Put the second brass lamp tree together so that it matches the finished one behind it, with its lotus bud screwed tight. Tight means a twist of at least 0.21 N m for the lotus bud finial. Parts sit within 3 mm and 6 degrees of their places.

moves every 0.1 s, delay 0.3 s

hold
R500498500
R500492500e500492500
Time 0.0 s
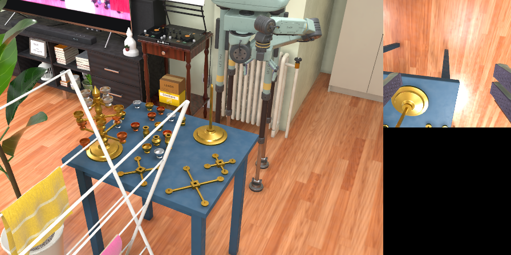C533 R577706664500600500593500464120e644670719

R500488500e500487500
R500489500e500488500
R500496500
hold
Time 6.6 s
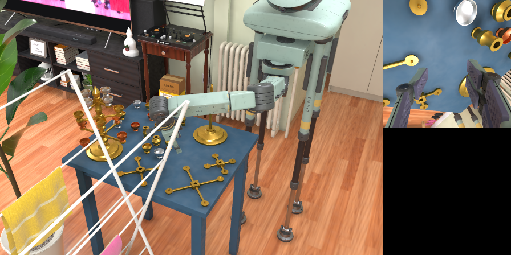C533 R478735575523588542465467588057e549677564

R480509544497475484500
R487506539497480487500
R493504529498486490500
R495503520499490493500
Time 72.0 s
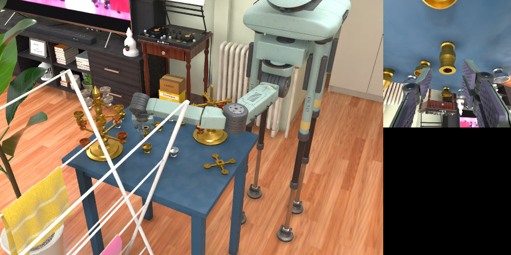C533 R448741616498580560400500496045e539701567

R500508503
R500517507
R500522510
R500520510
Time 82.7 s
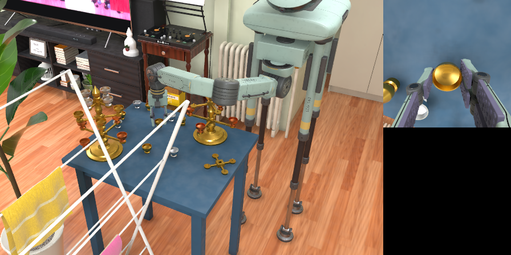C533 R464744636500600500400500496038e532676577

R532452484e529488485
R533452485e530481490
R535453485
R536457483
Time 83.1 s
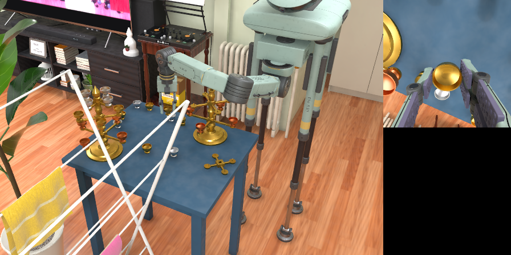C533 R476723630499600500400499496038e545670570

R538467482
R536480483
R529491486e526502489
R521498490
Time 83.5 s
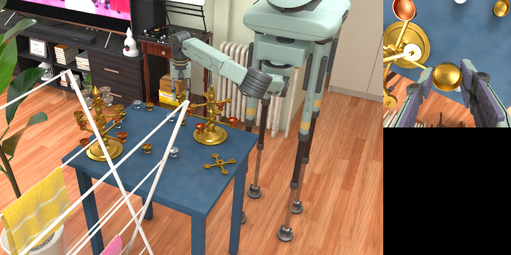C533 R492705623499600500400499496038e560663566

R513501494
R506501497
hold
R500500500
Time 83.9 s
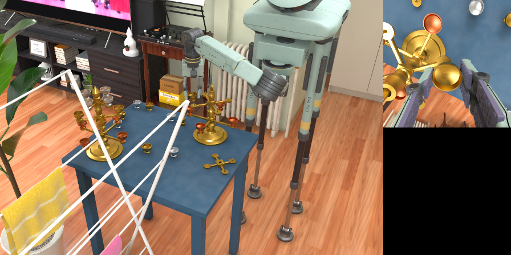C533 R501703618500600500400500496038e569664562

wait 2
R500503501
R499507501
R499509500
R500509500
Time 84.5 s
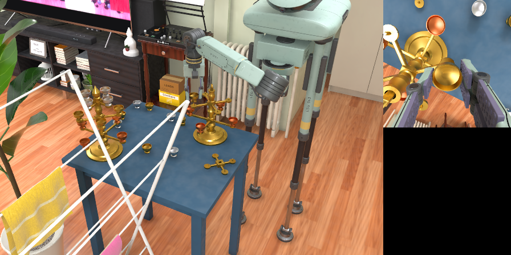C533 R502703618500600500400500496038e569664562

R501509500
R500509500
R500505500
hold
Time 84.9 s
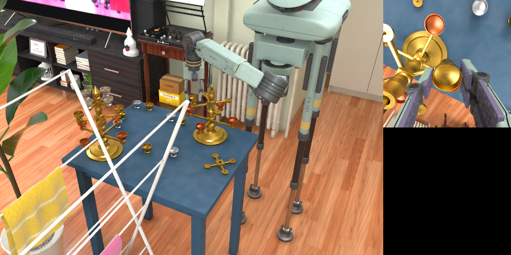C533 R501707618500600500400500496038e569665561

hold
R500500500500500500515
hold
hold
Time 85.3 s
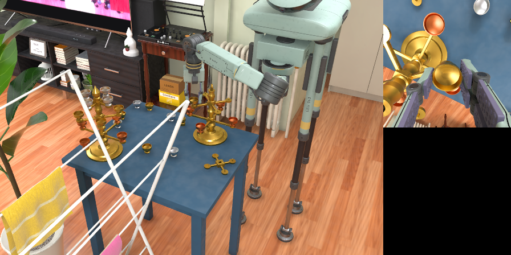C533 R502709618500600500400500496038e569666561

hold
hold
hold
R500493499
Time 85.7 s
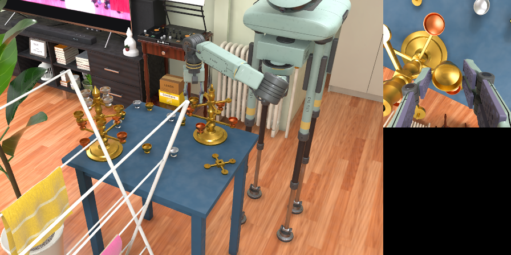C533 R502709618500600500400500496053e569666561

R500480498
R495478486e502497501
R486491466e503507496
R474513459500500500503e496515494
